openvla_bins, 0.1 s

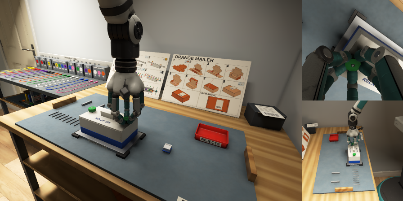R -78 55 463, -5 92 38, -69 -31 66, 19, tips 0 -17 146, 18 -6 146, 11 14 146, -11 14 146, -16 -6 147. Base. Camera 338, 5 -92 -38

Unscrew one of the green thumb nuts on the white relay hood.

128 128 128 130 92 113 7 128 128 128 128 128 128 128 128 128 128 128 128 128 128 128 128 128 128
